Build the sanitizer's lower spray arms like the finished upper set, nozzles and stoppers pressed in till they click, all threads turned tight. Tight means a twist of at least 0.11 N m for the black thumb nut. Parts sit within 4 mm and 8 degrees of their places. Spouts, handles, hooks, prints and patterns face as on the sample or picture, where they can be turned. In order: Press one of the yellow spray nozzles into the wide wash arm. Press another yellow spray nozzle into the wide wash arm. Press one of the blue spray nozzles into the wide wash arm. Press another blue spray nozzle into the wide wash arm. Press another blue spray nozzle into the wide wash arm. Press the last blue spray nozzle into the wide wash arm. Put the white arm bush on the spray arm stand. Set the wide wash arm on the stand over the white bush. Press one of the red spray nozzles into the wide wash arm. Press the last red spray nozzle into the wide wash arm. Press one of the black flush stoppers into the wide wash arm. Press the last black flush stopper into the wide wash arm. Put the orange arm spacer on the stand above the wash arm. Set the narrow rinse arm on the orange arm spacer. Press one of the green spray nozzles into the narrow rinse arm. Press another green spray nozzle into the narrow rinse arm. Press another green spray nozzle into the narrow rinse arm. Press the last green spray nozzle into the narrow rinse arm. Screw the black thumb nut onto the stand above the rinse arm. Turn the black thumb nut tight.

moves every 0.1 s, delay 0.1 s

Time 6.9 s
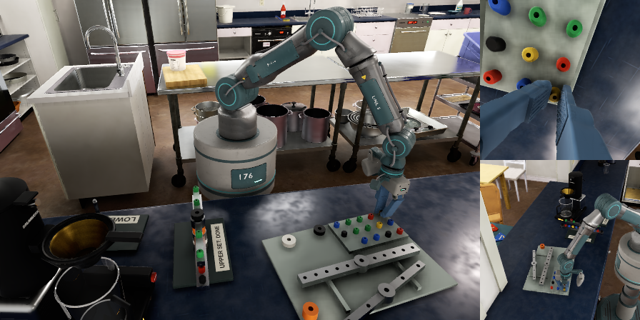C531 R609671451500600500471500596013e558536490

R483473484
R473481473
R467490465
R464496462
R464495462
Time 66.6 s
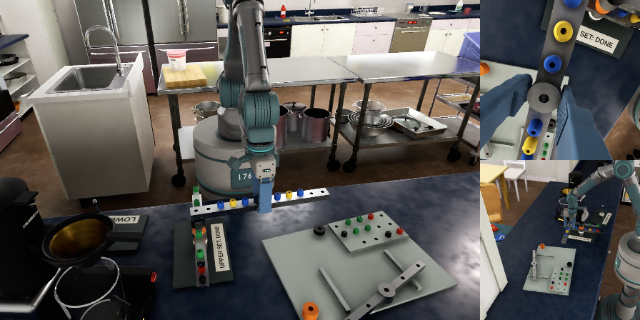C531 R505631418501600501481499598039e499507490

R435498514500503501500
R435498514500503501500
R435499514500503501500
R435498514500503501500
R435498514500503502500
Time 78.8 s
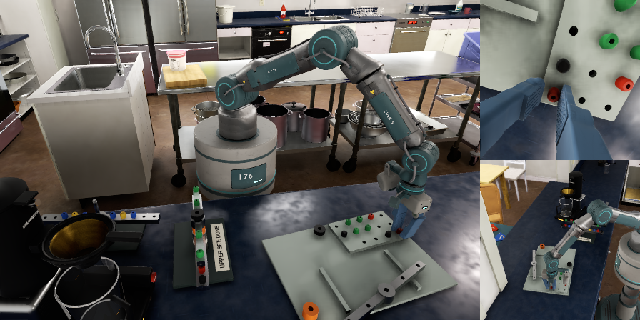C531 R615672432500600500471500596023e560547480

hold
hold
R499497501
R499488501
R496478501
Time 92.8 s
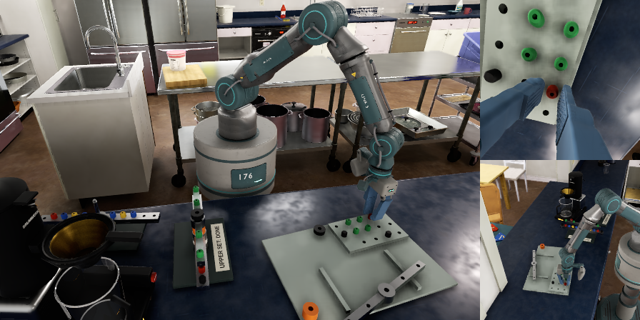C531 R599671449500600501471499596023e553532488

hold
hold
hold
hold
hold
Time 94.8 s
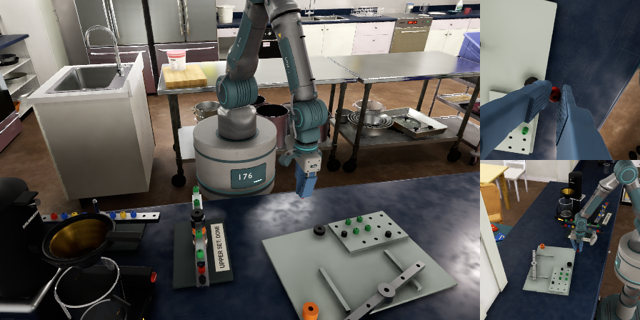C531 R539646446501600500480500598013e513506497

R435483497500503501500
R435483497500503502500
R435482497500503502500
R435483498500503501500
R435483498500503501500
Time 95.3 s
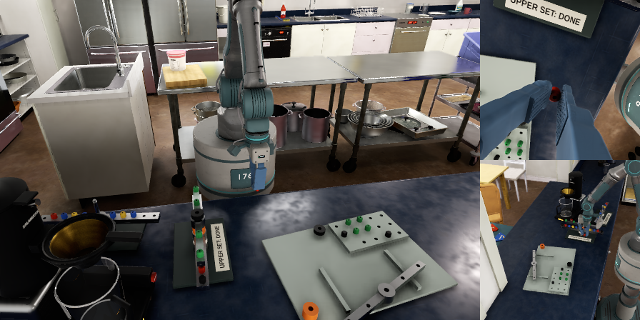C531 R504637444501600500485500599013e497500505

R435484497500503502500
R435488497500503502500
R434493497500503502500
R433497497500504502500
R433500497500504501500
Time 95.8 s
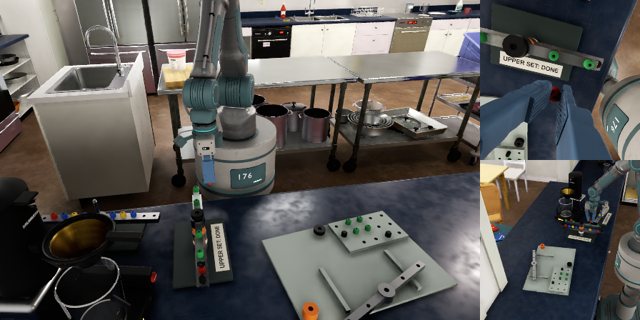C531 R470630443502600500491500600013e485500508

R435508497500503501500
R438517497500503502500
R446526497
R454530498500502501500
R462529499500502501500
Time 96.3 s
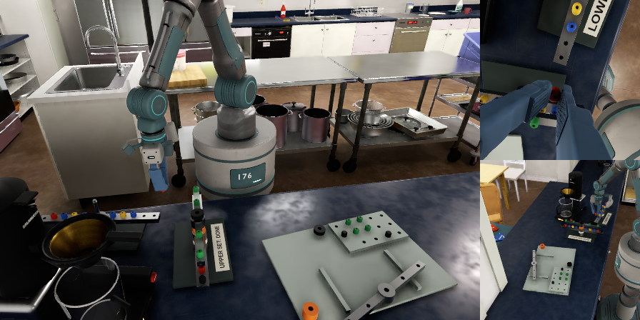C531 R437637441502600500496500600013e470506499

R469525499
R478520500
R486514500499501501500
R494507501
hold
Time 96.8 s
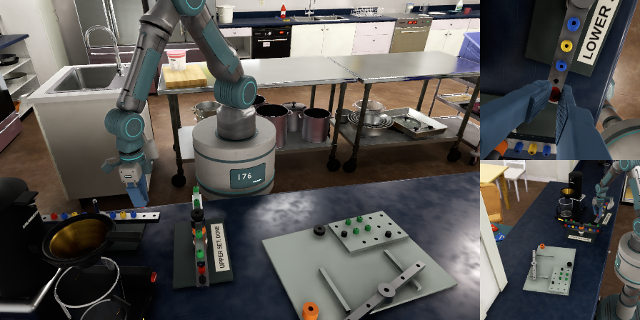C531 R422650440501600500499500600013e458514490

hold
hold
R500499501
hold
R501499501
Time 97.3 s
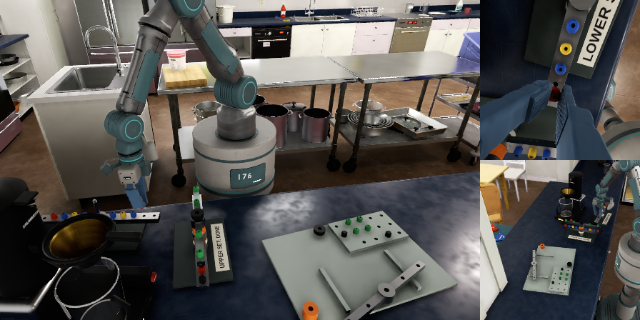C531 R422650440501600500499500600013e458514490

R502499501
hold
hold
hold
R501507502
R501515502501499501500
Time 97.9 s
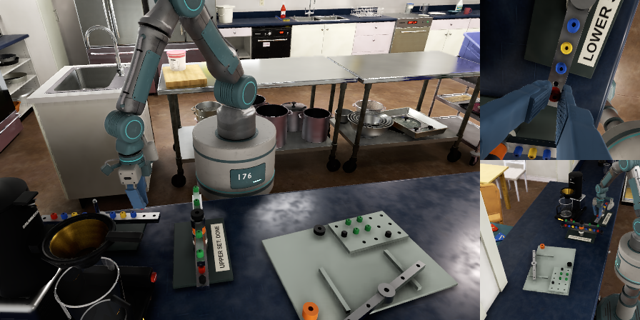C531 R422650440501600500499500600013e458514490

R501516502
R501512502
R501509502
R500509502
R500510502
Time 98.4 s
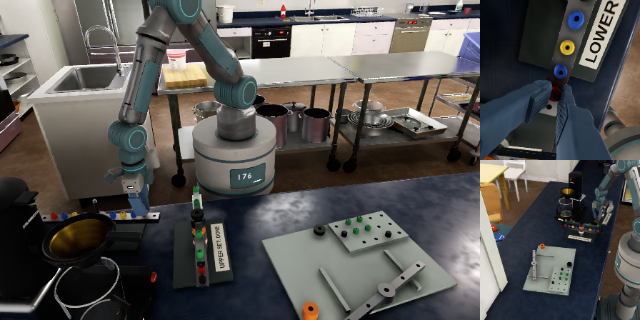C531 R422658440500600501498499600013e455518486

R501511502
R501514502
R501515502
R501514503
R501512503
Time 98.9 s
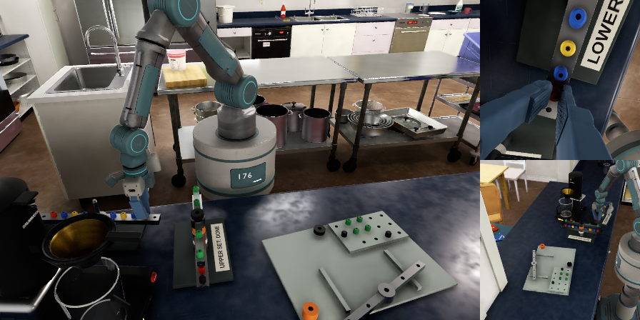C531 R422661440500600500498500600013e454519484

R500504502
R500495501
R500494501
hold
hold
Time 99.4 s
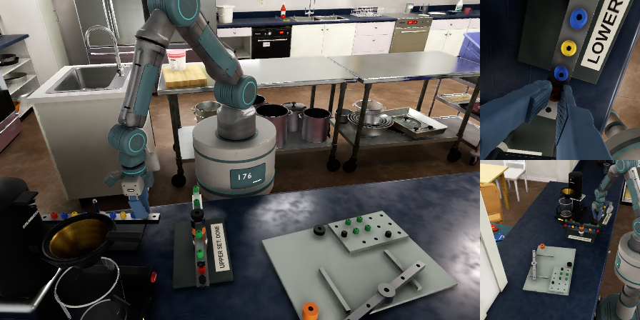C531 R422659440501600501498499600013e455519485

hold
hold
hold
R500498501499500500510
R500498501499500500509
hold
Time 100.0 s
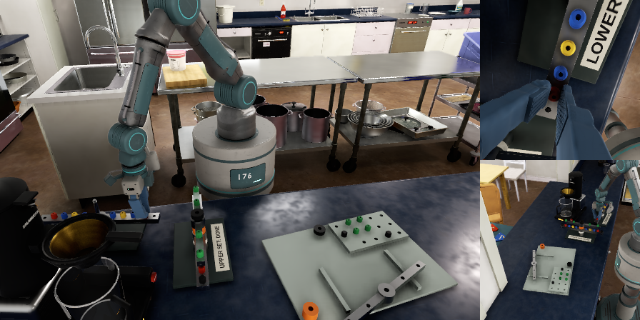C531 R422659440500600500498500600022e455518485

hold
R501496502
R501490502
R505480502
R513469501
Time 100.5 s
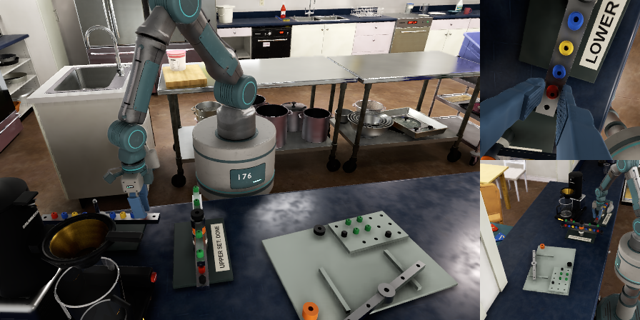C531 R422656440500600500498500600022e455517486

R525461500500499500500
R537458499500498500500
R547460498501497500500
R552465497501497500500
R556476497500497499500
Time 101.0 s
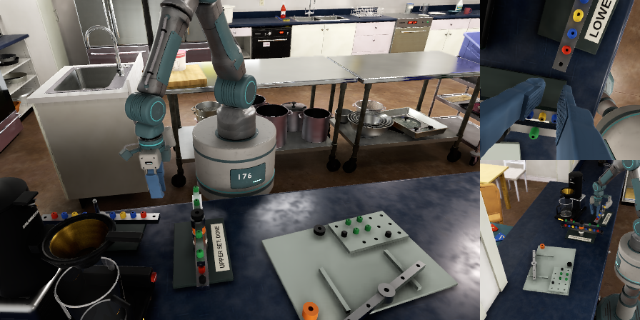C531 R440637439499600501495499600022e470506497

R560489498500497499500
R563497498500497499500
R564500497500496499500
R564502497500496499500
R564505497500497499500
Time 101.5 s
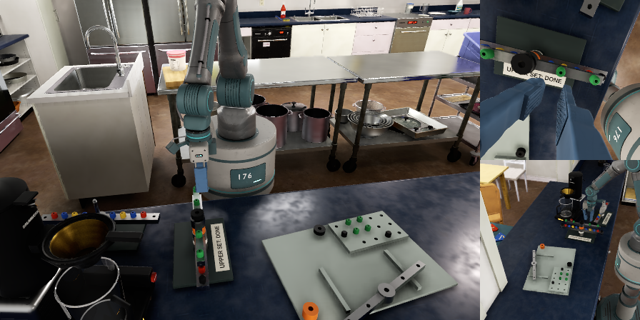C531 R472632437499600501489499599022e485501503

R563510497500497499500
R562516497500497498500
R561520497500496498500
R561521497
R561521498500497499500
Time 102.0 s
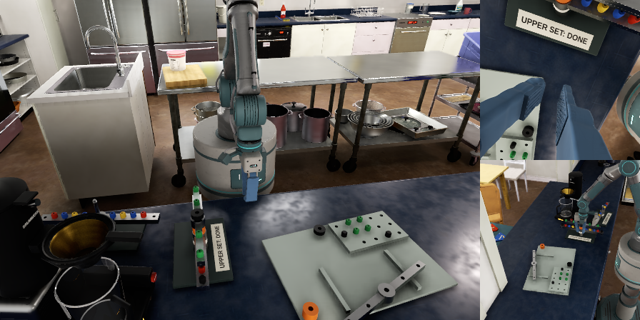C531 R505640435499600501483499598022e497504497

R561521497500496499500
R561521497500496499500
R561521497499497498500
R560521497499497498500
R560521497500497499500
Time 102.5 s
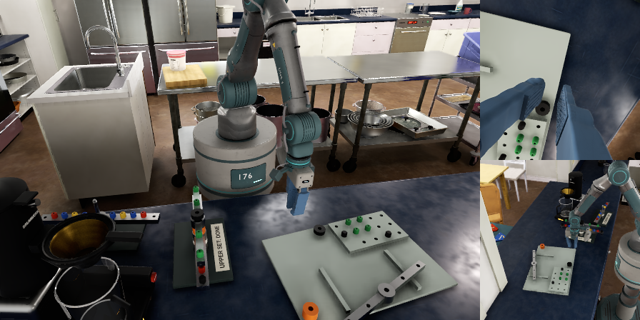C531 R537651433499600501477499597022e513511487

R558520497500497499500
R553519497500497499500
R546517498500497499500
R538515498
R529513499499498498500
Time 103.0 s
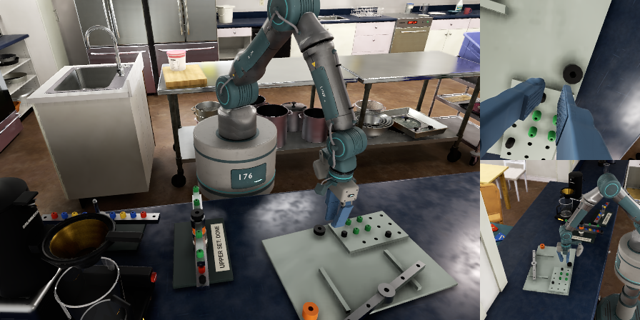C531 R565661431498600501472498596022e531522481

R519511499
R511507499
hold
hold
hold
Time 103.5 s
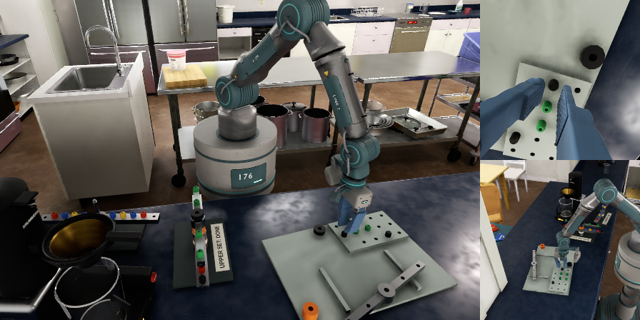C531 R573665430499600500471499596022e537527479

R499499501500500500500
R499499501
R499502500
R498508499
R498513499
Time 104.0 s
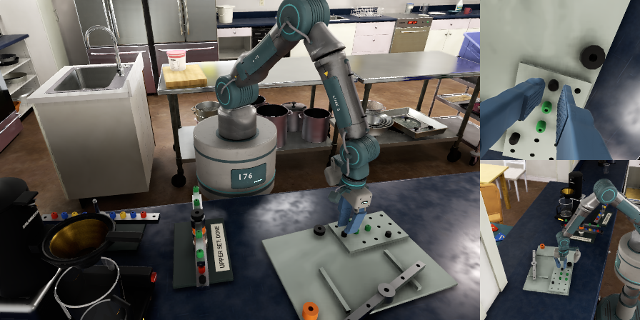C531 R573666430499600500471499596022e538528478

R498513500
R499509500
R499505500
R499501500500500500478
R499499500
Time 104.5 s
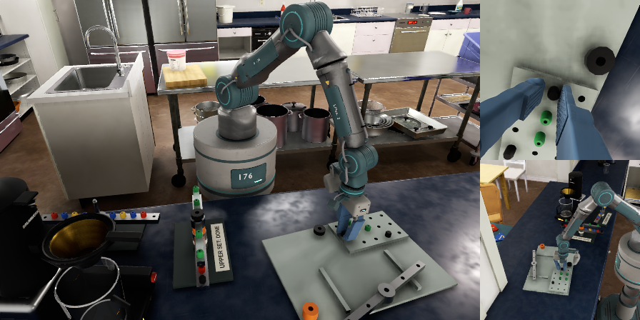C531 R573672430499600500471499596022e539531476

hold
hold
hold
hold
R499494501
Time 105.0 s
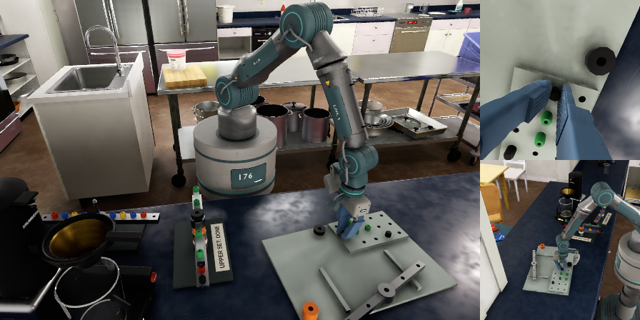C531 R573672430499600501471499596013e539532475

R499485501
R490476501
R474472502500501500500
R457471502500502500500
R446474502501502500500
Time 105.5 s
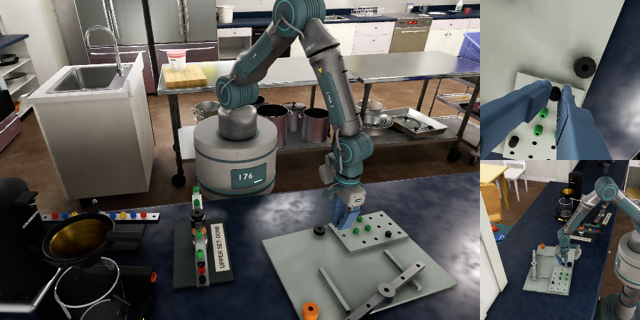C531 R566662430499600500471500596013e534525479

R441477503501502500500
R440478503500502501500
R439477503500502501500
R439477503500502501500
R440478503500502501500
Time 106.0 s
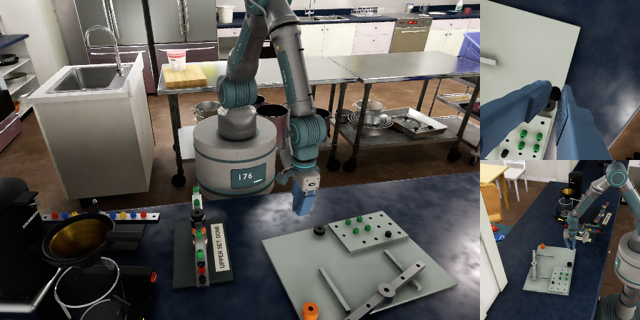C531 R535650431501600501475500597013e515512485

R440478503500502501500
R440477503500502501500
R440477503501503501500
R440477503
R440478503500502502500
